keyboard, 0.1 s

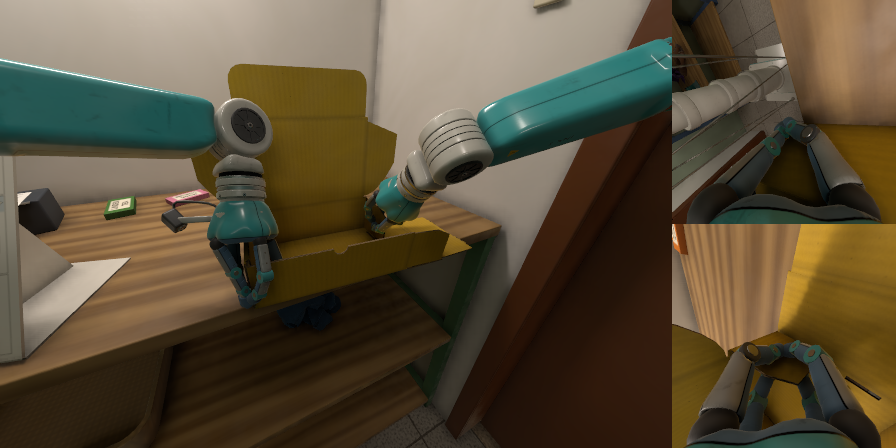R 85 210 415, -28 76 58, -29 51 -81, 3, tips 0 -7 121, 6 0 122, 0 10 123, -7 0 122. L -116 225 218, 5 90 -44, -77 32 56, 5, tips 0 7 126, 0 0 125, 0 -11 118, -24 0 120. Base. Head -16 28. Camera 1102, 0 47 88, 100 0 0

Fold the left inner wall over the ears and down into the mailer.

R> x3 L> a1 f1 x5 thumb 0 5 4 index 9 0 5 middle 0 -6 3 ring -7 0 2
